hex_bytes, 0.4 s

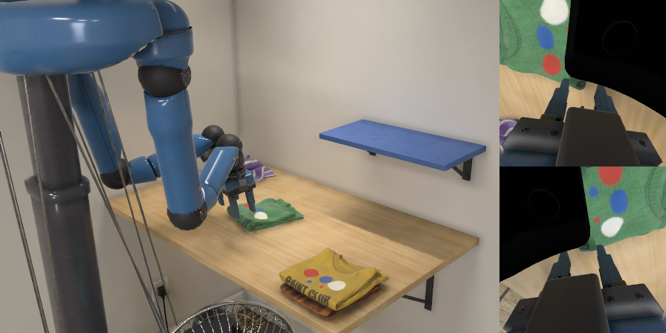R -46 744 1634, 16 98 8, 89 -18 43, 45. L -100 746 1743, 16 98 8, -88 18 -43, 43. Base. Camera 815, -1 34 94, 100 4 0

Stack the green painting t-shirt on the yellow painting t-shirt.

7DA86B98D7B48057C88D281C7B29868457EA7B18A2800800800
